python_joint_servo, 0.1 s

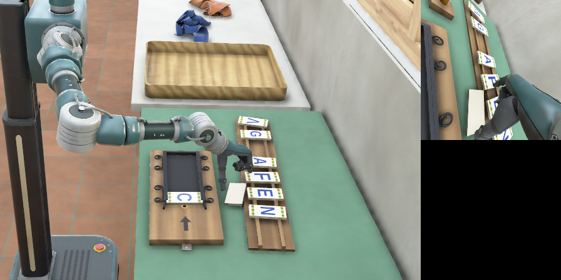R joints 57 77 -67 97 84 -38 -30, 565 -363 59, 24 -19 -95, 73 68 6, 71, tips 15 -12 123, 15 105 124, 6 43 74, -10 41 66, -21 39 59. Torso joints 690. Base. Camera 312 -1788 1029, 10 86 -51, 99 -8 6
arm.servo_j([0.987, 1.343, -1.164, 1.701, 1.466, -0.666, -0.522])
arm.gripper.move(0.071)
arm.move_thumb(0.015, -0.012, 0.123)
arm.move_index(0.015, 0.105, 0.124)
arm.move_middle(0.006, 0.043, 0.074)
arm.move_ring(-0.010, 0.041, 0.066)
arm.move_little(-0.021, 0.039, 0.059)
torso.move(0.690)
base.move(0.000, 0.000, 0.000)

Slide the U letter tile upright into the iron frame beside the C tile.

arm.servo_j([0.973, 1.310, -1.116, 1.550, 1.843, -0.796, -1.089])
arm.gripper.move(0.072)
arm.move_thumb(0.015, -0.013, 0.122)
arm.move_index(0.015, 0.106, 0.123)
arm.move_middle(0.006, 0.043, 0.073)
arm.move_ring(-0.010, 0.040, 0.065)
arm.move_little(-0.021, 0.039, 0.060)
